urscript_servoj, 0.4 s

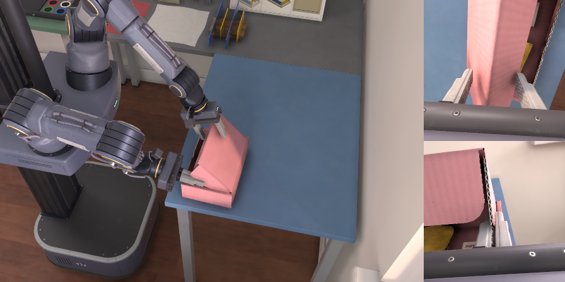R joints 13 71 6 122 -4 -94 -26, 530 -172 99, 98 -4 -18, -4 -100 -1, 3. L joints -55 60 -38 91 8 28 -66, 537 -31 157, 37 0 -93, -93 1 -37, 62. Torso joints 558. Base. Camera 724 -920 1257, -13 61 -78, 98 21 0
servoj([0.2239, 1.2349, 0.1055, 2.1324, -0.0742, -1.6360, -0.4572]) # right
rq_move(249) # right
servoj([-0.9657, 1.0405, -0.6621, 1.5895, 0.1407, 0.4894, -1.1432]) # left
rq_move(111) # left
set_torso([0.558])
set_base([0.000, 0.000, 0.0000])

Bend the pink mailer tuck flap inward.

servoj([0.2277, 1.2359, 0.1020, 2.1345, -0.0907, -1.6385, -0.4483]) # right
rq_move(246) # right
servoj([-0.9682, 1.0447, -0.6648, 1.5896, 0.1389, 0.4847, -1.1407]) # left
rq_move(172) # left
set_base([0.000, 0.000, -0.0001])
